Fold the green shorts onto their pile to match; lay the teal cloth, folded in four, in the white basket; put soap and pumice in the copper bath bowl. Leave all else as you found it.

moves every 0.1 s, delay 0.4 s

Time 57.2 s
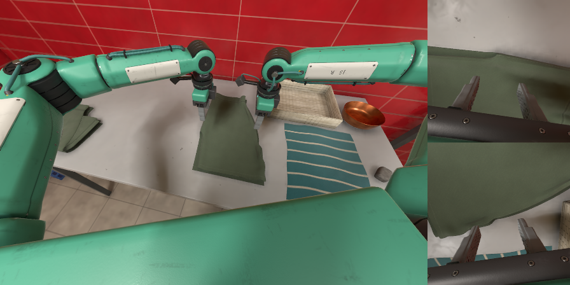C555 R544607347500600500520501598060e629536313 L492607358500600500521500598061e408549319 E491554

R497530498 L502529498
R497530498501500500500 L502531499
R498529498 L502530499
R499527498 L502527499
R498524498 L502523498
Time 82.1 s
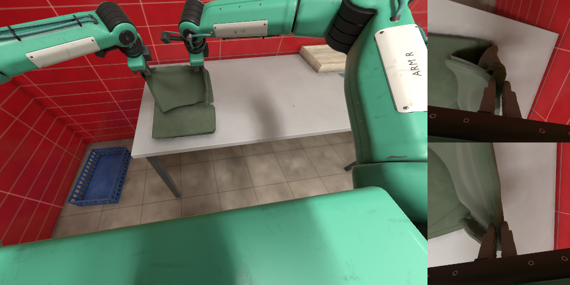C555 R483582400492585551486448584008e573521335 L435582393492585552486448584010e375535298 E491554

hold
hold
R499500504502500500500 L500499504501500500500
R498500510 L499500511502500500500
R498501514503500501500 L498501515503500501500
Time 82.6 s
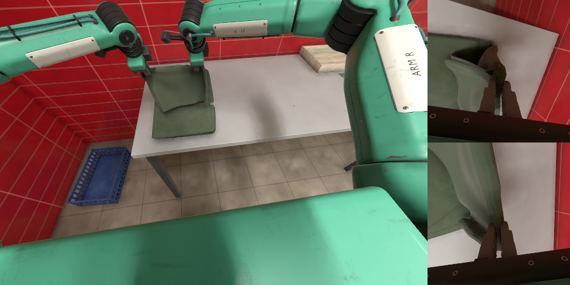C555 R483582401492585551486448584008e573522335 L435582393492585552486448584010e375535298 E491554

R498502517503500501500 L498502517503500501500
R498504518504500501500 L498503519504500501500
R497504519504500501500 L497503520504500501500
R498504518504500500500 L497504518504500500500
R498505517504500500500 L498505516503500500500e508504507
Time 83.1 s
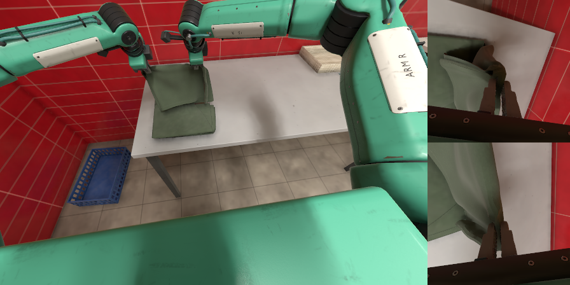C555 R482582405491584554487445583008e572523336 L434582398491584554487445583010e376536299 E491554

R498505514 L498506514503500501500
R499504511502500501500 L499504511503500501500
R500502506502500501500 L500502505
L500499501
hold
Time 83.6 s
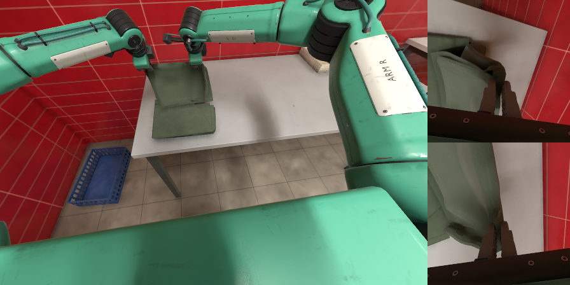C555 R481586416491580559487441579008e567527337 L433586408491580559487441579010e380539302 E491554

hold
hold
hold
hold
L501498500
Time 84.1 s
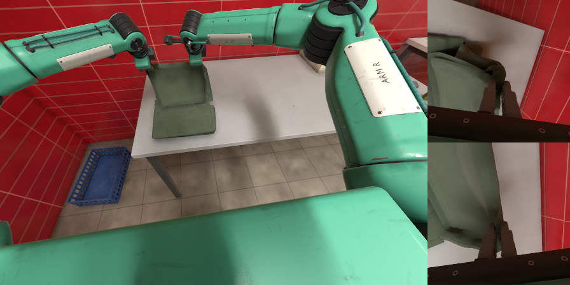C555 R480587418490579560487439578008e566529338 L432587411490579560487439578010e381540304 E491554

hold
hold
hold
R502500494501500500500 L501500494501500500500
R502501490502500500500 L502502489
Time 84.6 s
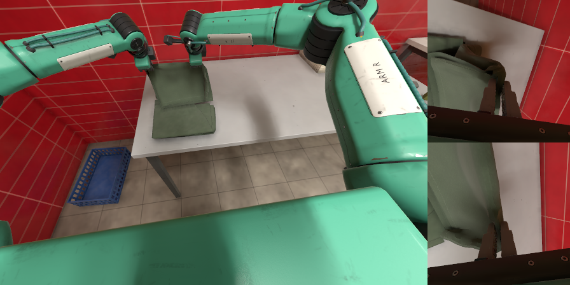C555 R480587418490579560487439578008e566529338 L432587411490579560487439578010e381540304 E491554

R503502487503500500500 L502503486502501500500
R503503486 L503503486502501501500
R504505486502500501500e505497499 L503505485502500501500
R503505485503500501500e505498499 L503506484503500501500
R503506483504500501500e506499499 L503507483503500500500
R504507482503500500500 L503507482503500500500
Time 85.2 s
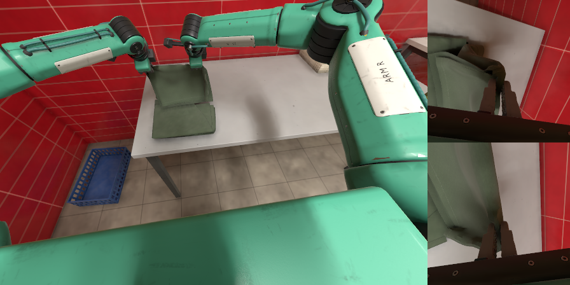C555 R481588415490578562487437577008e568528338 L433588408491578562488438577010e379540302 E491554

R504508482503500500500 L504508482503500501500
R504509482503500501500 L503509482503500501500e494503495
R503510483504500501500 L503510482503500501500
R503509483504500500500 L503509483504500501500
R503509484504500500500 L503510484504500500500
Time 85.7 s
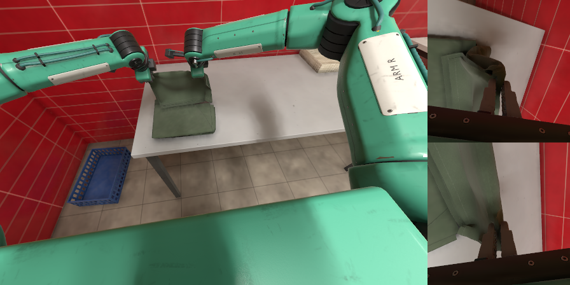C555 R482591407489575566488433574008e572526337 L434591399490575566488434574010e374542298 E491554

R503510486503500501500 L503509486503500500500
R503510487503500501500 L502509488503500501500
R503509488503500500500 L502508489503500501500
R502507490503500500500 L503508489503500501500
R502506491 L502507491
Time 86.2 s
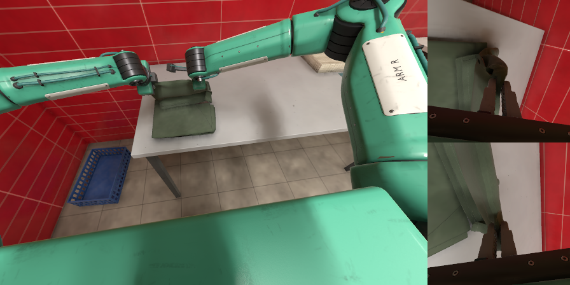C555 R483596399489570571489428569008e575527337 L436597391489570571489429569010e369544295 E491554

R501503494501500501500 L501504494501500500500
hold
R501499499
hold
hold
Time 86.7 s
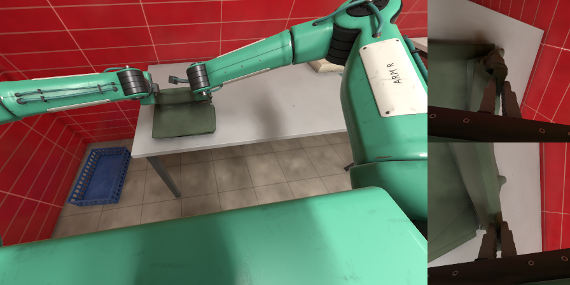C555 R484601393488566574489425566008e576529337 L436601385489566574490425566010e367548293 E491554

hold
R501499494502500500500 L502499495501500500500
R502499489503500500500 L503499490503500501500
R503500486503501500500e499498500 L502499486504499501500
R504500485503501500500 L503499485503499501500
R503500483504500500500 L504500483503500501500
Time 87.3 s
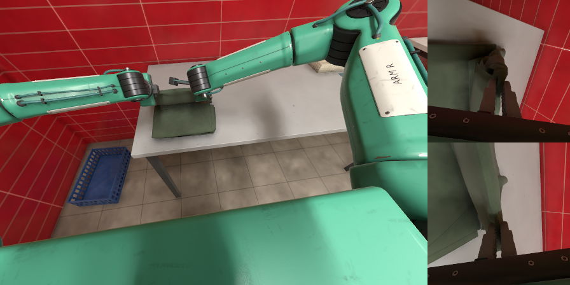C555 R484602392488566574490425565008e577529337 L436602385489566574490425565010e367548293 E491554

R504500482504500501500 L504500482504500501500e497501497
R504500480504500501500 L504500481505500501500
R504501479504500500500 L504500480504499501500
R504501480504501500500 L503502479503499501500
R503501481503501500500 L503501481503500500500
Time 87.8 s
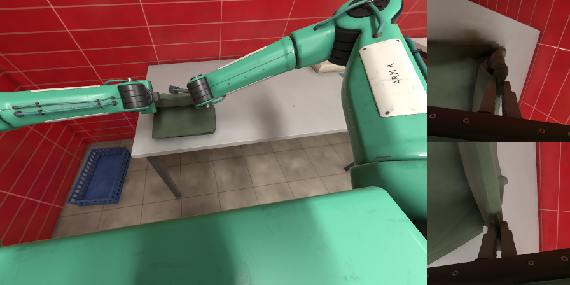C555 R486603385488561578490421560008e577529337 L438603377488561578491421561010e365550291 E491554

R503502482503500500500 L504501482502500500500
R503501484e498501500 L504501484502500501500
R504501486502500501500e498500500 L503501486502500501500
R503500488 L502501487
R502500492501500500500 L502500492501500500500
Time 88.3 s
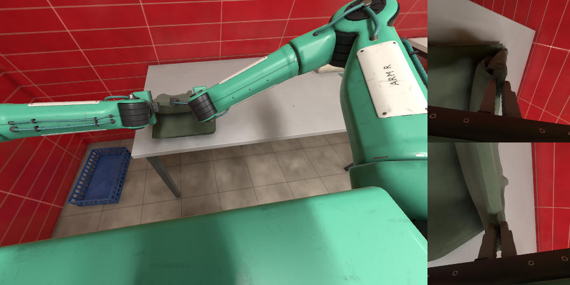C555 R487604375488556582491417555008e577530338 L439604367487556582491417555010e363552289 E491554

hold
R501499499
hold
L500498499
hold
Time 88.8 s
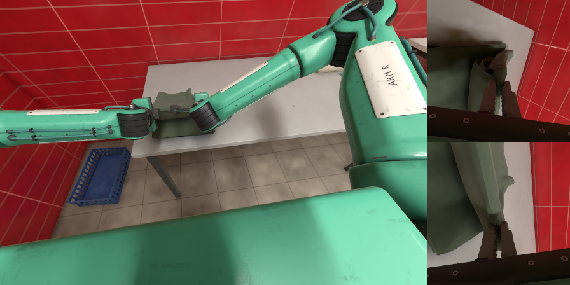C555 R488604369487554583491416553008e576530338 L440604362487554583491416553010e362554288 E491554

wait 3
R501502496 L501501496
R501504493501500500500 L501504493501500500500
R501506491502500500500 L501506491
R500506491502500501500 L501506490501500501500
R501507490 L501507490502500501500e499502500
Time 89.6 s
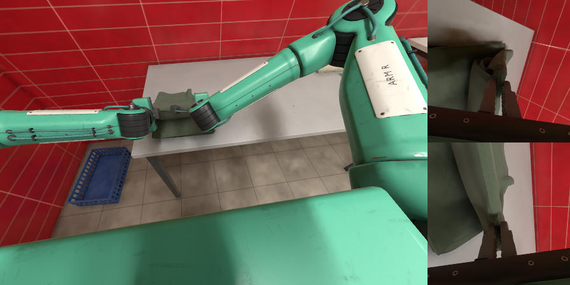C555 R488604369487554583491416553008e576530338 L440604362487554583491416553010e362554288 E491554

R501508490502500500500 L501508490e500504500
R502509490502500500500 L501509490502500500500
R502510490502500501500 L501511490
R501511491502500501500 L501511491502500501500
R501512492502500500500 L502511491502500501500
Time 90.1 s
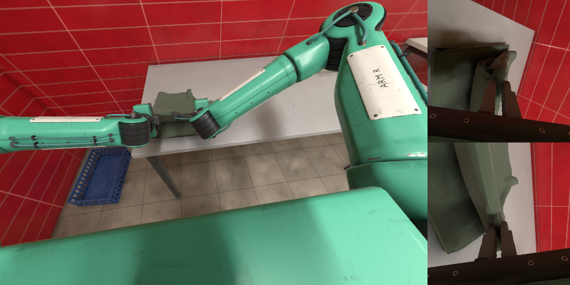C555 R488608365487552584492415552008e574533339 L440608358486552584492415551010e362556287 E491554

R502512493502500500500 L502512492
R502512493502500501500 L502513493502500500500
R502512493502500501500e493509502 L502512494
R501511495 L501511494502500501500
R501510496502500500500 L501509495
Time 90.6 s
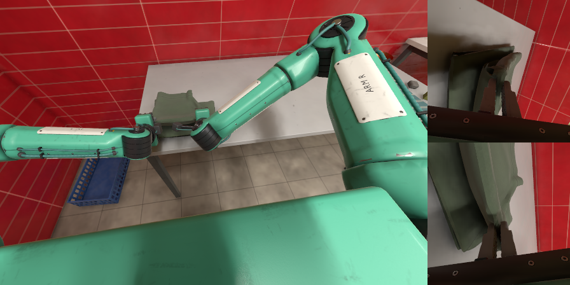C555 R488614361486549586492413549008e571538340 L440613353486549586492413548010e361561287 E491554

R501510496 L501510496
R501508497 L501509497501500500500
R501508497501500500500 L501507497
R501505498 L501504498
R501501499
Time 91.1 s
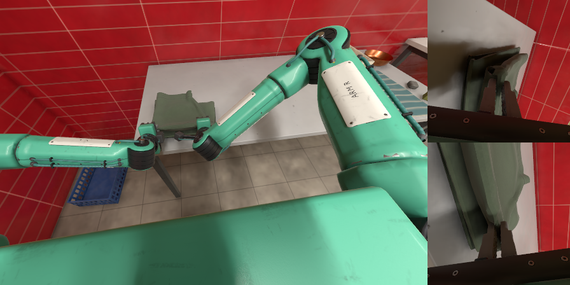C555 R489621358486547587493411546008e568544341 L441620351486546587493411546010e362566287 E491554

hold
hold
hold
hold
hold
R500500500
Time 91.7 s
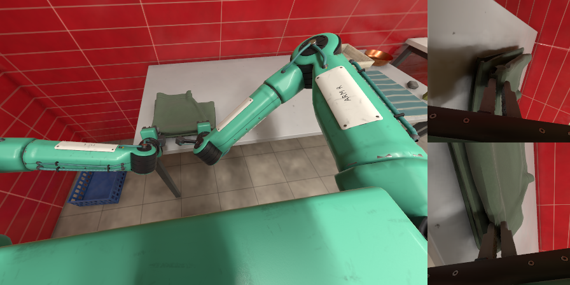C555 R489624357486546588493411545007e567547341 L441624350486546588493411545010e363569287 E491554

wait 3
R500499498 L500500497e500497501
R499499496 L499500495
R499499494 L498500494501500500500
R499499495 L498501495
R500499497 L499500496
hold
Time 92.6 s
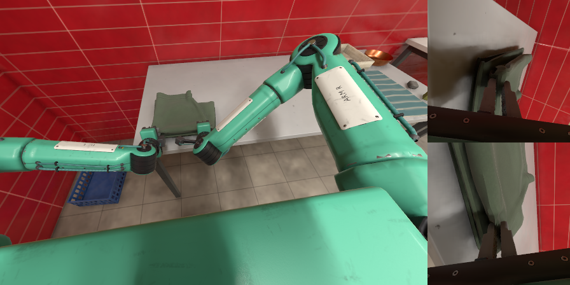C555 R489624357486546588493411545007e566547341 L441624349486546588493411545010e363568287 E491554

hold
hold
R501498495501500500519 L501497496500500501518
R501496491 L502496492
R502496488 L503496489
R502497487 L503497487
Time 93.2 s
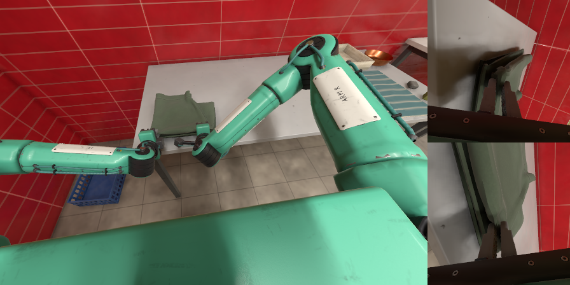C555 R488624356486546588493411545007e565547341 L440624348486545588493411544010e362569286 E491554

R503499485 L503498485
R503499484 L503498484
R503497484 L504497484499499500500
R503496486499500500500 L503496485e500499502
R503493487498500500500e499495500 L503493487498500500500e500494502
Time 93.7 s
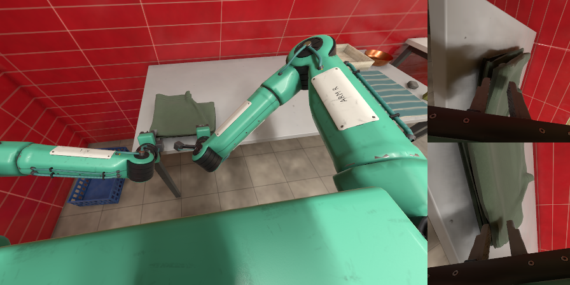C555 R489623351486545588493411544026e564548342 L441623343486545588493411544028e361569286 E491554

R503490489498501500500 L503491490
R502488491498500500500 L502488491498500500500
R501488493498500500500 L502487493498500500500
R501487495 L502486495498500500500
R501488496499500500500 L501488496
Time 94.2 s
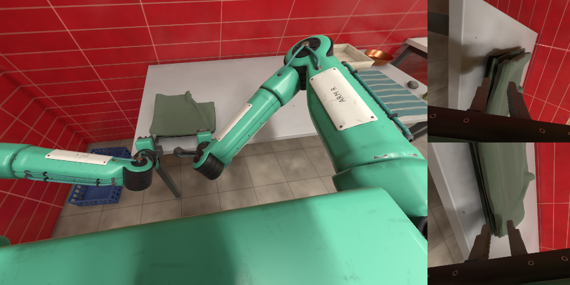C555 R490621344486547587493411546026e563548342 L442621336486547587493412546028e361569285 E491554

R501492497499500500500 L501493497
hold
L501499499
hold
R502499500499500500519 L501498500499500499517
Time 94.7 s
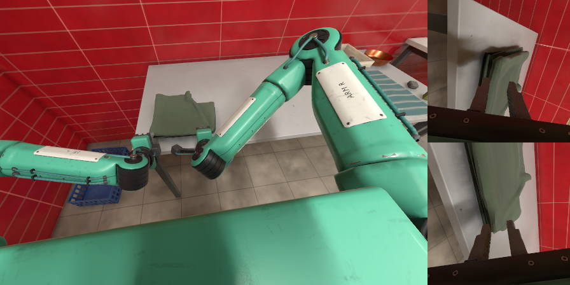C555 R490615341486549586493413548026e564544341 L442615333486549586493413549028e361566285 E491554

R504497503496500499500 L502496502496500499500
R506494506492500499500 L503494505492500499500
R508492507490500498500 L504492507489500498500
R509491508489500498500 L503491508489500498500
R509490509488500498500 L503490508488500498500
R510490509486500498500 L504489508486500498500e502479504
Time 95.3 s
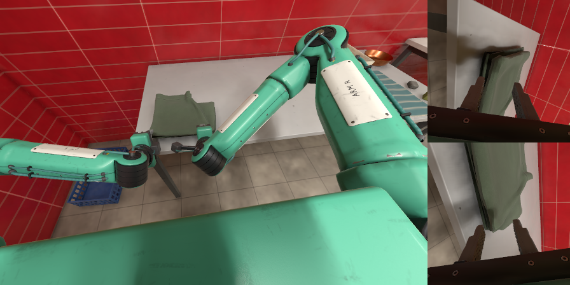C555 R491614342487553584492415552045e566543341 L443614334486553584492415552045e361565285 E491554

R511489510485500498500 L505488509485500497500
R512488511484500498500 L505487510484500497500
R512487512483500497500 L505486510483500497500
R512486512482500497500 L505486510483500497500
R512485512482500497500e520490491 L505486510482500497500
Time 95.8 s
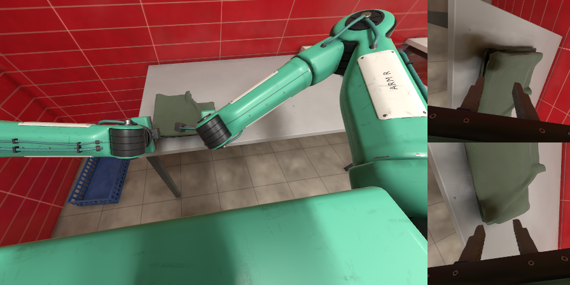C555 R496610347489571569489430570045e581535338 L444610339488572569489430571045e361556286 E491554

R512485511483500497500e516491492 L505485510482500497500
R512485511483500498500e511496494 L505485509483500497500
R512486510483500498500e509499496 L505486508484500497500
R511486509485500498500 L505486508485500497500
R510488508486500497500 L504487508486500497500
